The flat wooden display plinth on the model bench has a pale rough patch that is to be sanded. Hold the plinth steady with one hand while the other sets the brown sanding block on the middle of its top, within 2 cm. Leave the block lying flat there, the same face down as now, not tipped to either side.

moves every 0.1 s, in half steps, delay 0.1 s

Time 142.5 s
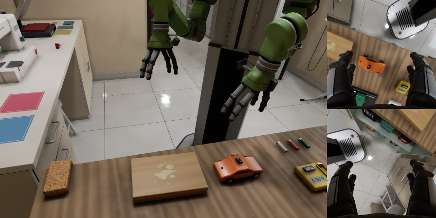C535 R497589436500597476429483432126t518426647i518574647m482574647r482426647e536565506 L567596388485599504585511552126t518574647i518426647m482426647r482574647e615558447

hold
R492502498503494508500t500506500i500494500m500494500r500506500
R477506494506482520500t500512500i500489500m500489500r500511500
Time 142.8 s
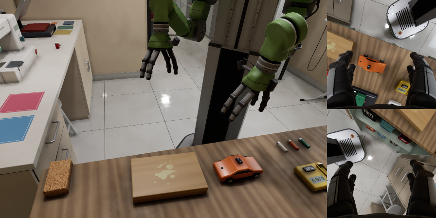C535 R496589435497597477432481429125t518429647i518570647m482570647r482430647e536565505 L567596388485599504585511552126t518574647i518426647m482426647r482574647e615558447

R462512487511472534500i500489500m500489500r500511500
R452514482515464543500t500509499i500489499m500489499r500511499
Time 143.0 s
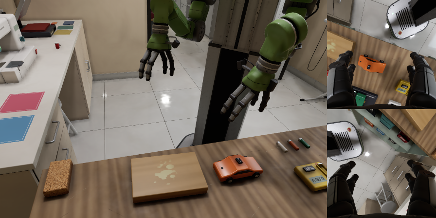C535 R492590434489597480440477423111t518437647i518564647m482564647r482436647e535566505 L567596388485599504585511552126t518574647i518426647m482426647r482574647e615558447

R445512479519458550500t500506500i500489500m500489500r500511500
R443510480520456552500t500505500i500490500m500490500r500510500
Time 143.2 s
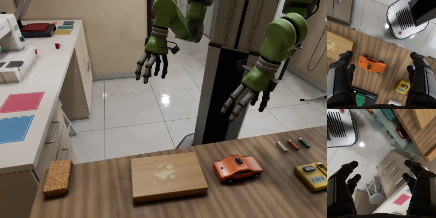C535 R486592432475595484457474414101t518441646i518558647m482558647r482442647e533567504 L567596388485599504585511552126t518574647i518426647m482426647r482574647e615558447

R445508479522458550500t500506500i500495500m500495500r500505500 L501498502
R447504478525458551500t500507500i500497500m500497500r500503500
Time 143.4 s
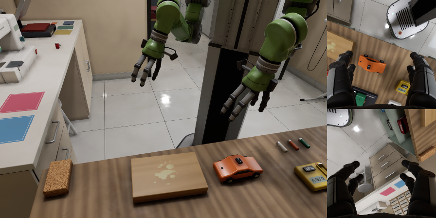C535 R478593429456589487481476405092t518445647i518553647m482553647r482447647e532568503 L567596388485599504585511552126t518574647i518426647m482426647r482574647e615558447

R448504477527458551500t500501500i500493500m500493500r500507500
R449502474526460550500t500512501i500474498m500474498r500526498
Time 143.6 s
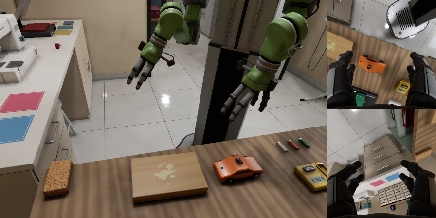C535 R472593427443581488500485401087t518447647i518549647m482549647r482451647e531569502 L567596388485599504585511552126t518574647i518426647m482426647r482574647e615558447

R449502471528460549500t500501500i500499500m500499500r500501500
R451502470532460548500t500501500i500506500m500506500r500494500e497508499
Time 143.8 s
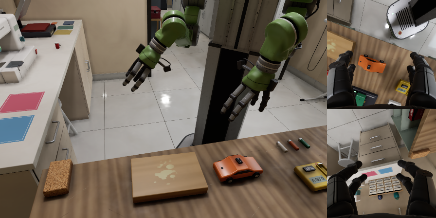C535 R467593424434574487512494401069t518453647i518537646m482537646r482463646e530571502 L567596388485599504585511552126t518574647i518426647m482426647r482574647e615558447

R454500468535460549500t500496499e497506499
R456500467534462547500e499508498
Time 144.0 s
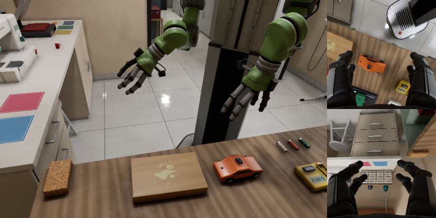C535 R462592420424563486526510404084t518449647i518549647m482549647r482451647e530571501 L567596388485599504585511552126t518574647i518426647m482426647r482574647e615558447

R457500464536462546500
R458498463536462546500
